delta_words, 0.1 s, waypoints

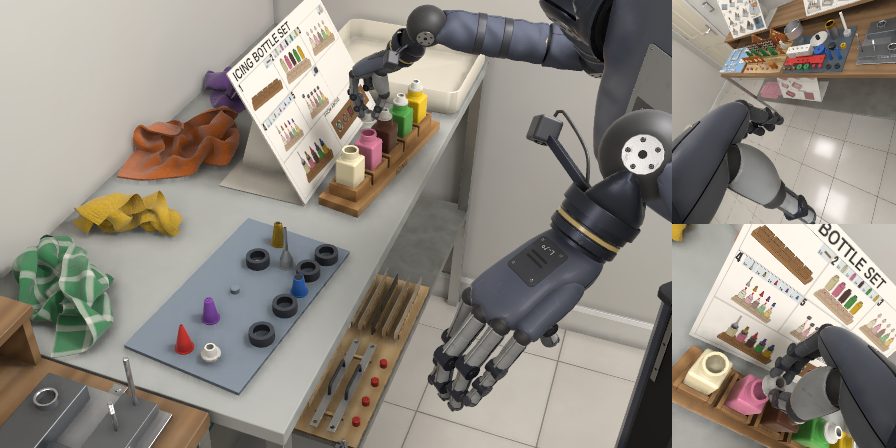R 62 830 1423, 0 100 1, -87 0 50, 10, tips 15 32 125, 24 57 126, 6 58 125, -10 43 56, -22 41 51. L 144 561 523, 0 100 0, 90 0 44, 96, tips 15 12 123, 21 -106 124, 4 -106 125, -13 -107 122, -28 -104 102. Camera 997, 0 62 79, 100 0 0

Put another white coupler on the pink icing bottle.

R left 1 down 30 near 1 tipaway 0 close 10t502513496i498491497m500496498r500500500l501499501 L right 0
